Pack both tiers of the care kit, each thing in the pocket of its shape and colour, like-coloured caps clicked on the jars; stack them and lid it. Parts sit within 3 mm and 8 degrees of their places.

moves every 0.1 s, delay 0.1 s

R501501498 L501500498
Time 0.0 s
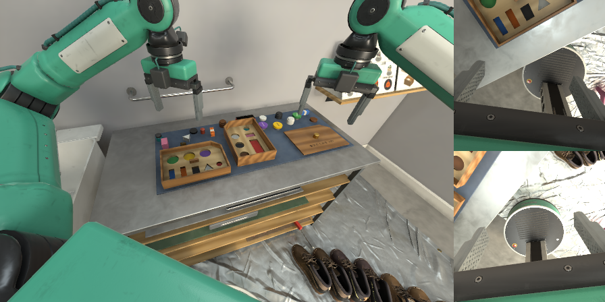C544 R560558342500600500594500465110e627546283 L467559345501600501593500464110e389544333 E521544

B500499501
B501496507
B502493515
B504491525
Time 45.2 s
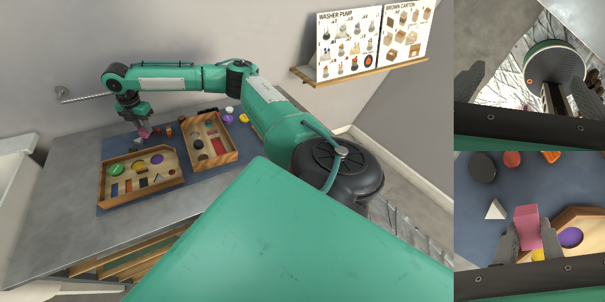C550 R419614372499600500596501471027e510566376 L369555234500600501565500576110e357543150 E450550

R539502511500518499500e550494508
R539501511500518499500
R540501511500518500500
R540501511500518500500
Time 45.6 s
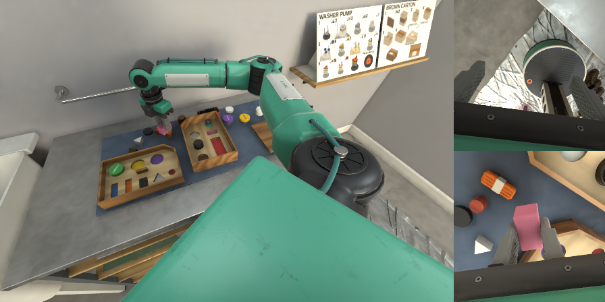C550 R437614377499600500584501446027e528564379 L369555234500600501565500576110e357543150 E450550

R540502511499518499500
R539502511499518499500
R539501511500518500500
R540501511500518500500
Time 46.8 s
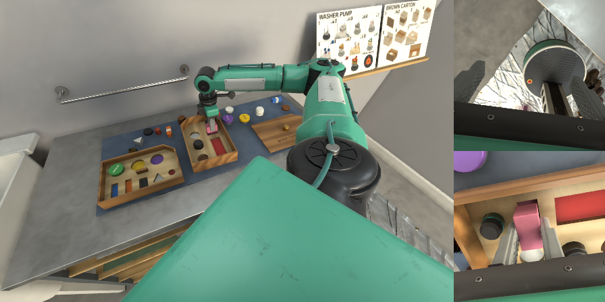C550 R478626388500600500535500406027e567564372 L369555234500600501565500576110e356543150 E450550

R499501500
hold
hold
hold
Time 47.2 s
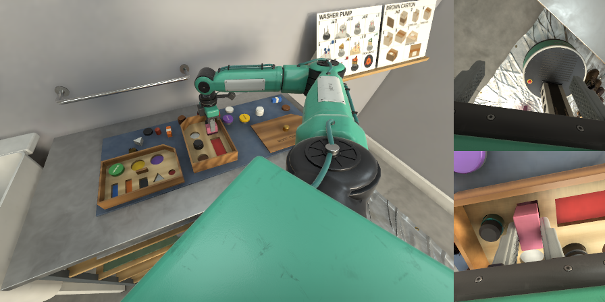C550 R478626388500600500535500406027e567564372 L369555233500600501565500576110e356543150 E450550

hold
hold
R500500500
R500500499
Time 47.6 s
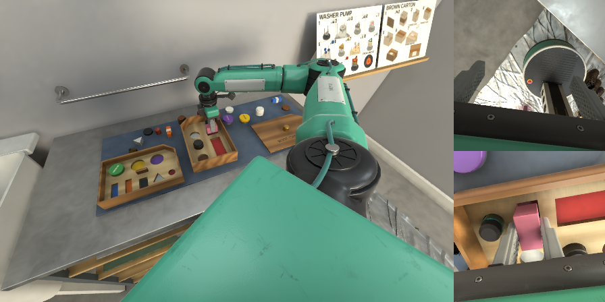C550 R478626388500600500535500406027e567563372 L369555233500600501565500576110e356543150 E450550

hold
hold
hold
R498503501
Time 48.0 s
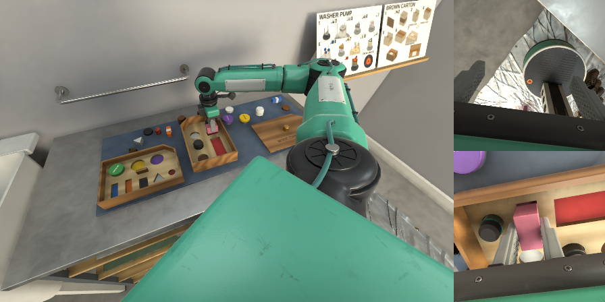C550 R478626388500600500535500406027e567563372 L369555234500600501565500576110e356543150 E450550

R498504501
R498505500
R498506500
R499507500
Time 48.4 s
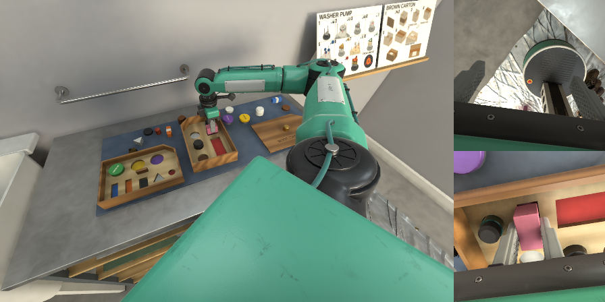C550 R478628388500600500535500406027e567564372 L369555234500600501565500576110e356543150 E450550

R499508500
R499508500
R499508500
hold
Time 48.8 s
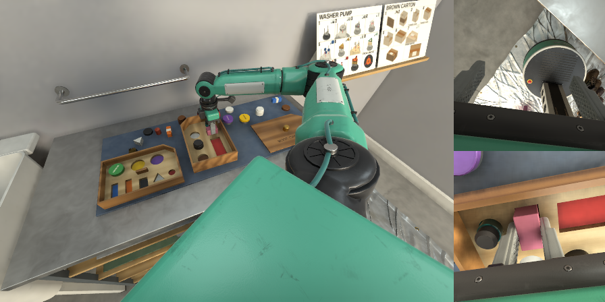C550 R478631388500600500535500406027e566565372 L369555233500600501565500576110e356543150 E450550

hold
R498503500500500500500
hold
R499503500500500500514
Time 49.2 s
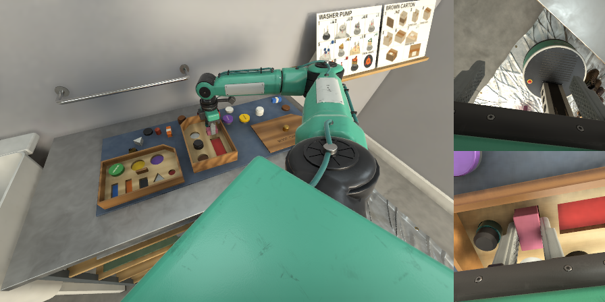C550 R478631388500600500535500406027e566565372 L369555234500600501565500576110e356543150 E450550

R499503500500500500508
hold
hold
hold
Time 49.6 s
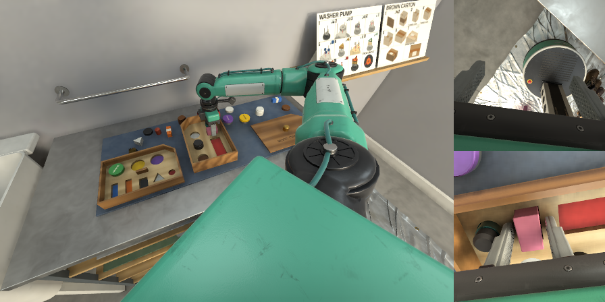C550 R478632388500600500535500406041e567565372 L369555234500600501565500576110e356543150 E450550

hold
hold
hold
R499496500
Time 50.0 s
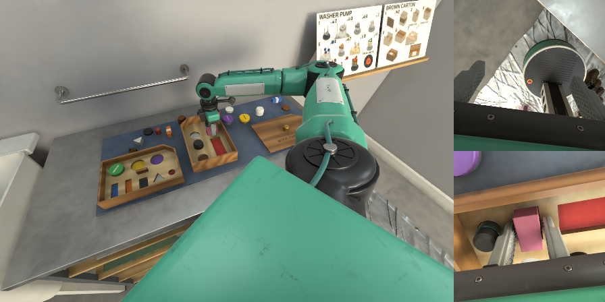C550 R478632388500600500535500406035e567565372 L369555234500600501565500576110e356543150 E450550

R499488500
R504478501
R514468502
R524471509500499500500
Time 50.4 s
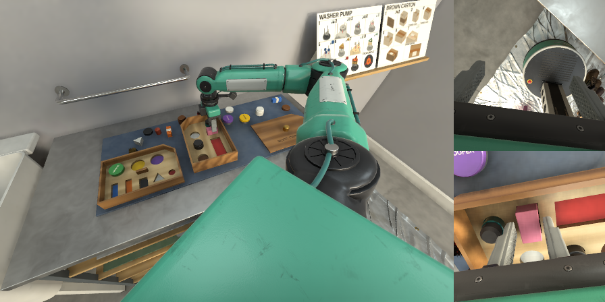C550 R481622389500600500535500406035e570562370 L369555233500600501565500576110e356543150 E450550

R533487521500498500500
R532498533
R524501543500499499500
R515502540
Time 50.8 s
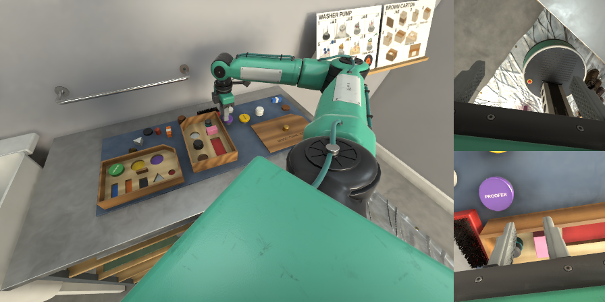C550 R494618402500600500537500407035e578560367 L369555234500600501565500576110e356543150 E450550

R508502529
R503502517500499500500
R500501506
R499501501
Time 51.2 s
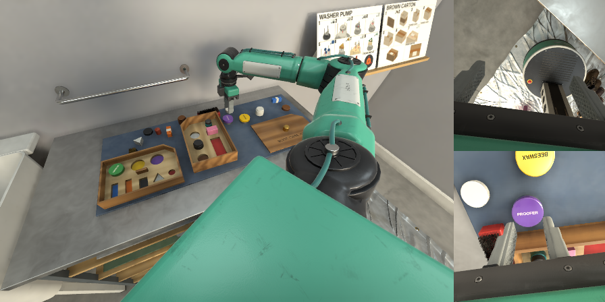C550 R497618410499600499538500408035e577560367 L369555233500600501565500576110e356543150 E450550

hold
hold
R498502500500502500533
R498503500500504500500
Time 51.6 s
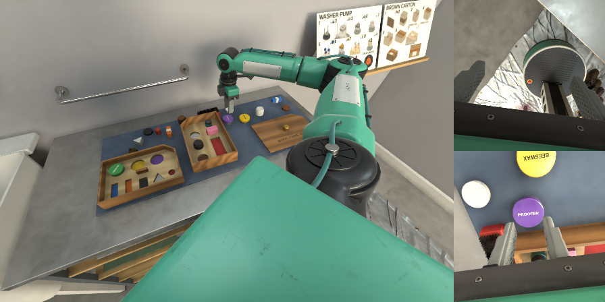C550 R497618411499600500537500407036e577560367 L369555233500600501565500576110e356543150 E450550

R498504500500504499500
R498505500500505499500
R498505500500505500500
R498505500500505500500
